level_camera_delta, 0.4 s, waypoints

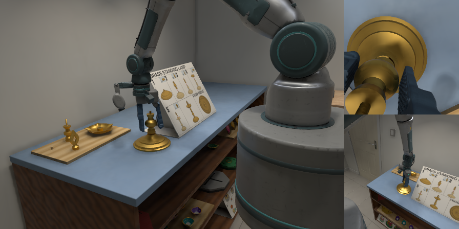R -120 365 1009, 0 100 0, -98 0 -21, 56. Base. Camera 439, -1 30 95, 100 3 0

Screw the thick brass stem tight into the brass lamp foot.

R514500481500393500500 B500500500
